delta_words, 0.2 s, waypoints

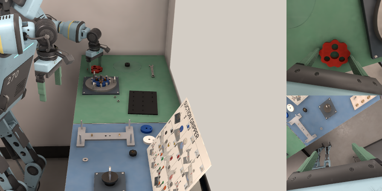R -289 657 1167, 0 100 0, -23 0 -97, 110. L -248 1031 2117, 0 100 1, -53 1 -85, 93. Base. Camera 1047, 2 50 87, 100 -4 0

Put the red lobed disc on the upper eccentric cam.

L right 1 up 10 near 1 close 10 B500500500
